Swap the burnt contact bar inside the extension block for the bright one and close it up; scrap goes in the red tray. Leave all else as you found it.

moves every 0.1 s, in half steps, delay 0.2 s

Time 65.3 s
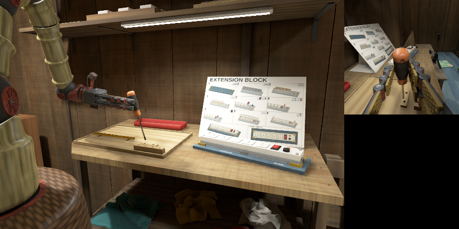C512 R457538481597518481481501402032e400441431

hold
hold
R501496496
Re499510494
hold
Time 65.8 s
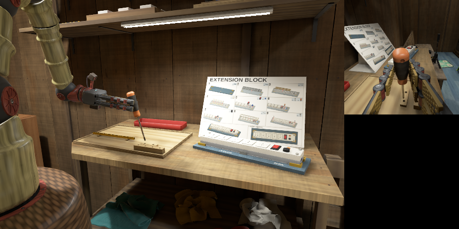C512 R457539481596518481481501402032e400441431

hold
hold
R498506498
R498514498
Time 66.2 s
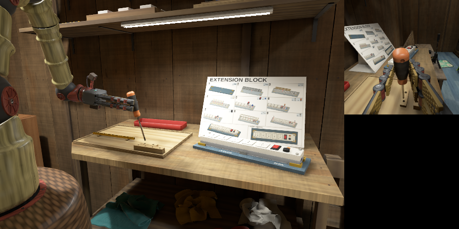C512 R457538480596518481481501402032e400442430

R501516496498500498500
R503510497
R503506497500500500500
R505506495
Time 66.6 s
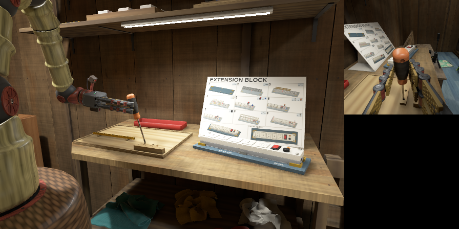C512 R457542481597517481481500402032e399444432

R505506495
R503506495
R501504496
R498504498498500498500
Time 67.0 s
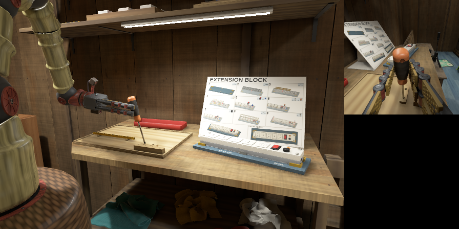C512 R457543480596519481481500402032e400445433

R490508498498500491500
R484512500496500483500
R486510499497500487500
hold
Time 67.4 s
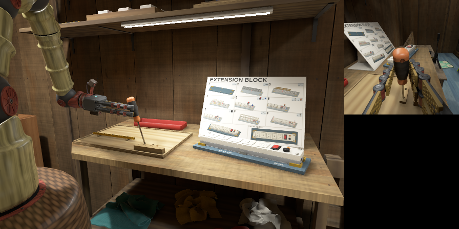C512 R456544481597513481481501402032e397450436

R503502497
hold
R500496498500500500500
hold
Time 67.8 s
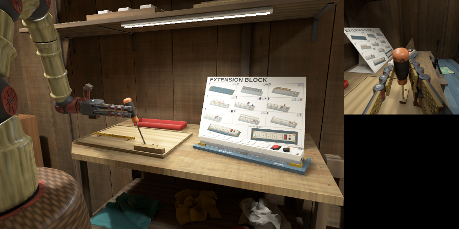C512 R454545481598509481481501402032e397451437

hold
hold
hold
hold
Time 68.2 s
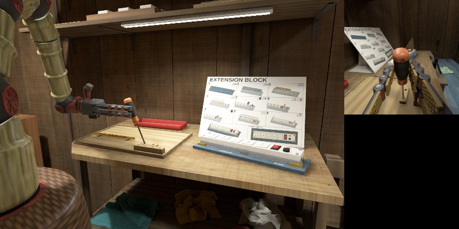C512 R454545481598509481481500402032e397451437

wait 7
R501496496500500500524
hold
hold
hold
hold
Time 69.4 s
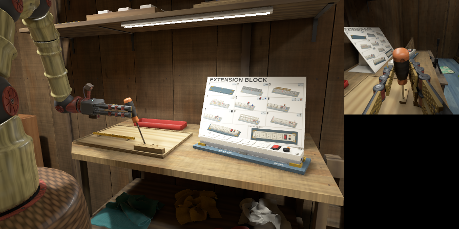C512 R454545481598509481481500402032e397450437

hold
hold
hold
R503500497503500507500
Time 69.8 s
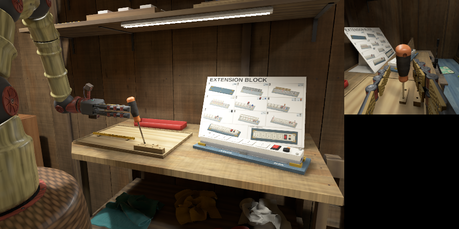C512 R454545481598509481481500402056e397451437

R505506497504500521500
R507508495506500536500
R509506496510500547500
R511506494511500554500
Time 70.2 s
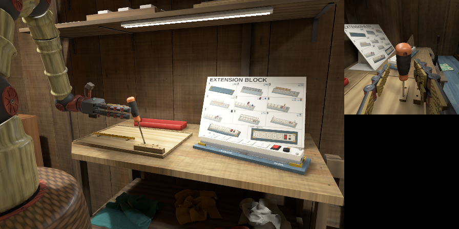C512 R455546481596519481481500402056e399445433

R509506496510500556500
R507506495510500557500
R507504497512500558500
R509504498512500556500
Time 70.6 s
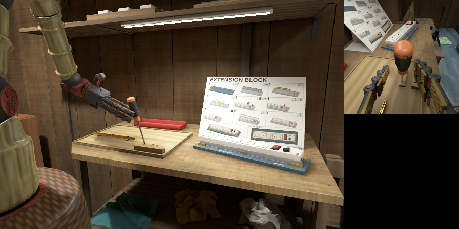C512 R457548480585551483481500402056e405434423

R507504495510500556500
R507504495509500551500
R505502497509500543500
R503500497507500532500
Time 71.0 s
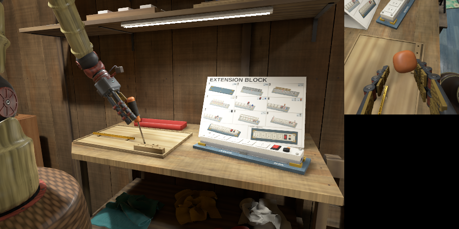C512 R458551480552585489481500402056e416422407

hold
R501498496
hold
hold
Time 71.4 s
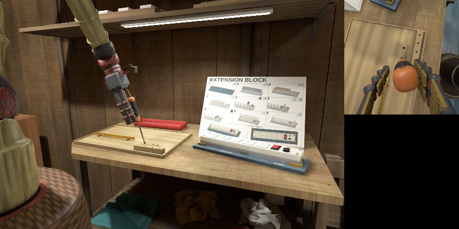C512 R459551480536593493481500402056e419420404

R512500492504500511496
R521506488510500519494
R523514487511500517500
R516520491506500510500
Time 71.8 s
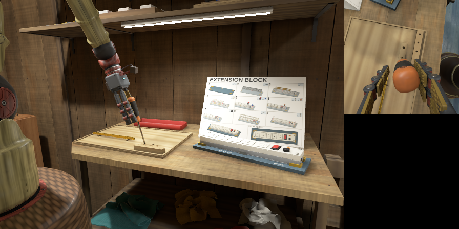C512 R460552480531595495480501402056e422419403

R507514495
hold
R500496498500500500500
R501496496500500500460
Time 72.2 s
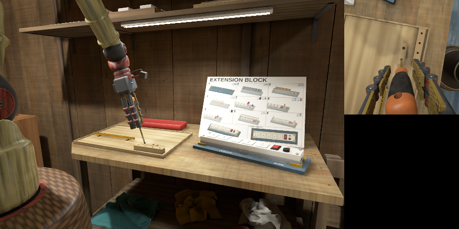C512 R463556478525597498480503402050e424420403

R501496496500500500460
R501496496500500500460
R500496498500500500460
hold
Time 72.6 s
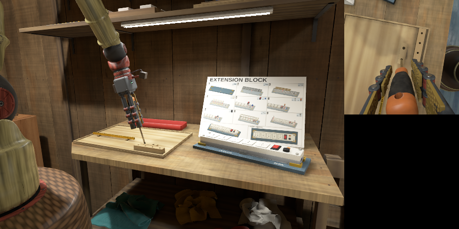C512 R463555478525597498480503402036e424420403

hold
hold
hold
hold
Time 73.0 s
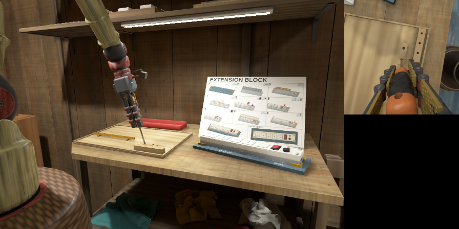C512 R463555478525597498480503402029e424420403

hold
R496486499500500500500
R494474501
R494464501499504504500
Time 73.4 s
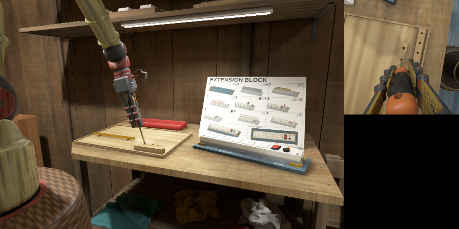C512 R463555478525597498480503402028e424420403

R500464502498512508500
R514472501505532507500
R527484498511554505500
R538490494516576503500
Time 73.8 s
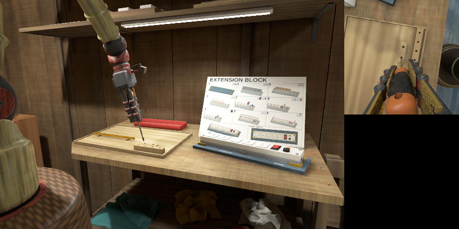C512 R463549479522598496473502404028e424418401

R543490493518592500500
R544490493518600500500
R544492493518600500500
R546492494518600500500
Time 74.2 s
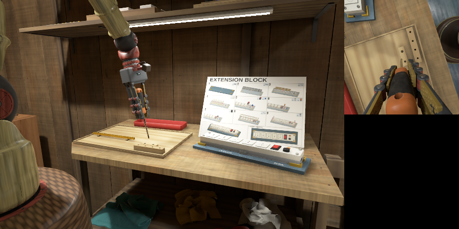C512 R471547479517598496423511437028e428419401

R546492494518600500500
R546490494516602500500
R546490494516602500500
R544492493515600499500
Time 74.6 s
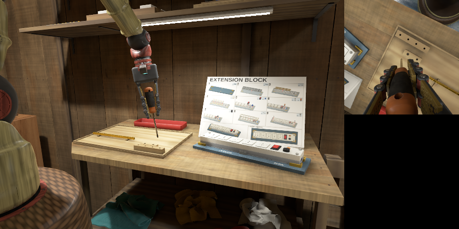C512 R481546478514599497401514508027e433420401

R544492493514600501500
R544492493514602501500
R546492494514602501500
R547492492512602501500
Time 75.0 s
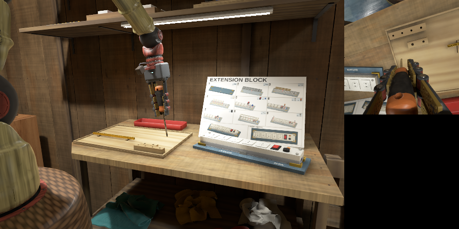C512 R491545477511599497435509576027e438422402

R546492494512602503500
R544492493512602503500
R546492494510602502500
R544492493508602502500
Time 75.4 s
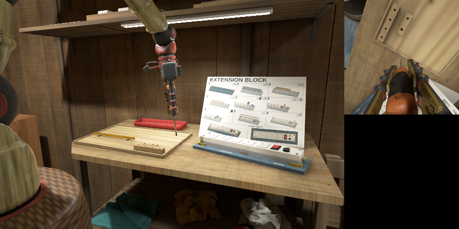C512 R500545477509600498497502600027e442423402

R544492493508602502500
R546490496508602502500
R546492494508602502500
R546492494506602501500
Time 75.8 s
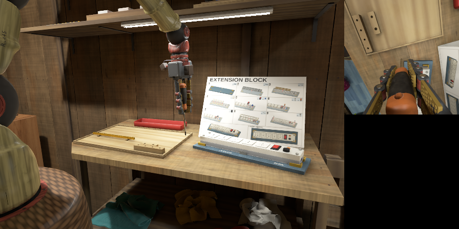C512 R510544476506600499567497574027e448425403

R545492491505602503500
R544492493503602503500
R543492493503598503500
R536494496502582502500
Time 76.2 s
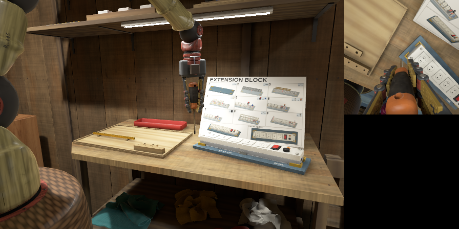C512 R521542475502600500600498496027e455429405

R526494495502562500500
R513496497502534500500
hold
hold
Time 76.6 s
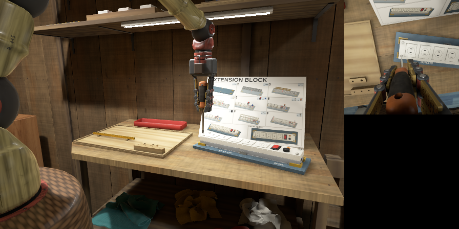C512 R528542475500600500583500444027e459431405

hold
hold
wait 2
R498494498
hold
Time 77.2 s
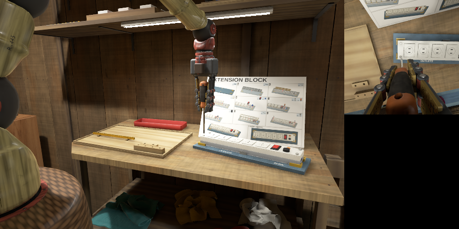C512 R528542475500600500582500443027e459431405

hold
hold
R499504504
R499510506
R499512504
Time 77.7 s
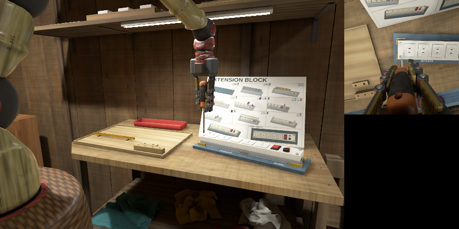C512 R528542475500600500582500443027e459431406

R500508500500494500500
R498504498500454500500
R498502498498410500500
R498502498498390500500
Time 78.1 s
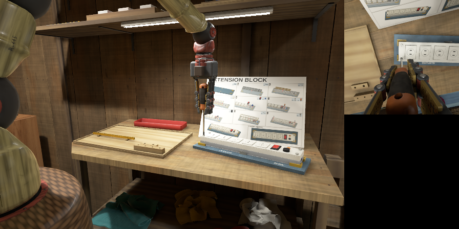C512 R528544476500600500585500448027e460432407

R498502498498388500500
R498502498500388500500
R498502498500386500500
R498504498500386500500
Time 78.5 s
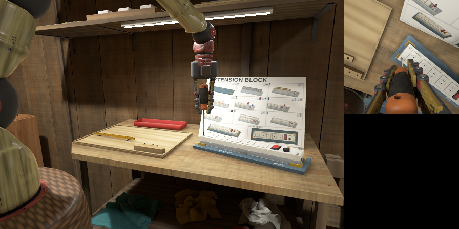C512 R528544476501600500597500525027e460432407

R498504498498386500500
R498504498498386500500
R499504496500386500500
R499504496500386500500
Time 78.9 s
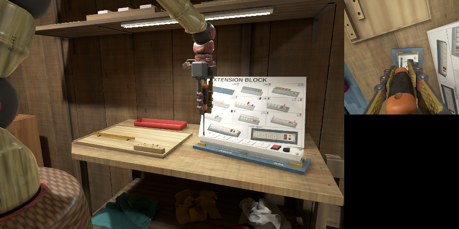C512 R528545476500600500545500589027e460433407

R499504496500388500500
R498504498498388498500
R499504496498386498500
R499504496498386500500
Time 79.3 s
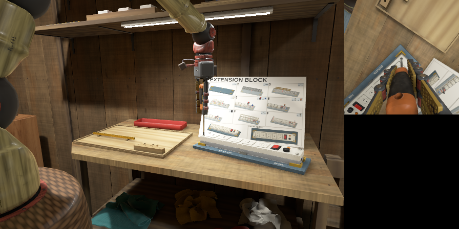C512 R528545476500600500463500593027e460432407

R499504496500388500500
R499504496498388500500
R499504496498386500500
R499504496498386500500
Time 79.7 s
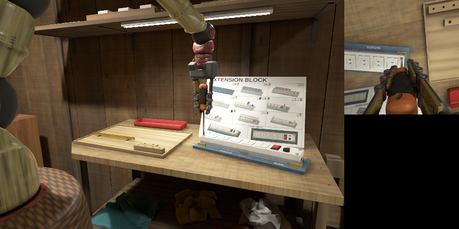C512 R528545476501600501406500534027e460432407

R499504496498388500500
R499504496498388500500
R499504496498386500500
R499504496498386500500
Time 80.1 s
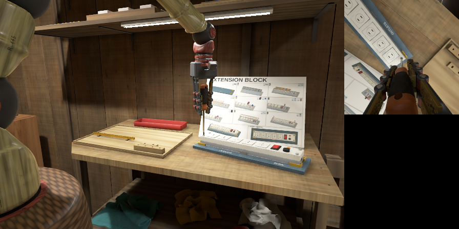C512 R528544476500600501412501452027e460432407

R499504496498386500500
R499504496498388498500
R501504496500388498500
R500504498498386500500
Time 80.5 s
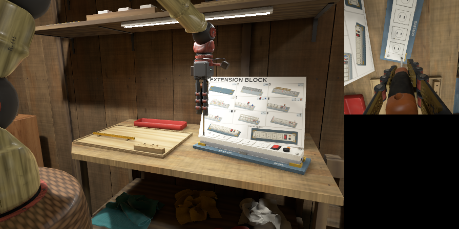C512 R528544476500600500468500405027e460432407

R500504498498394500500
R498504498500434498500
R499504496500476498500
hold
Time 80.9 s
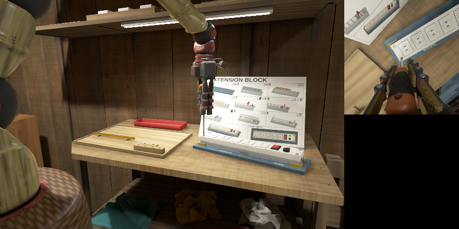C512 R528544476500600500548500412027e460433407

R501504496500500500500
hold
R499502496
R499494496500506498500
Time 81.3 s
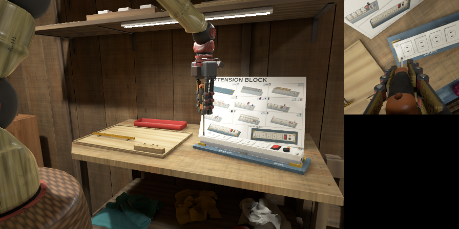C512 R528544476500600500557500418027e460433407

R499486496500518498500
R498484498500554500500
R498488498500592500500
R498496498500612500500
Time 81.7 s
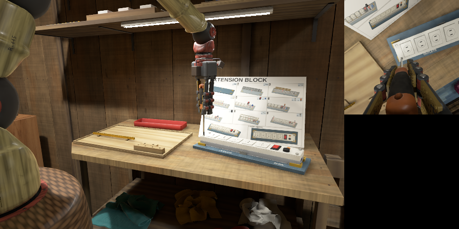C512 R528543476500600500548500412027e459432406

R498498498502614500500
R498496498502614500500
R499494496502614500500
R498496498500614500500
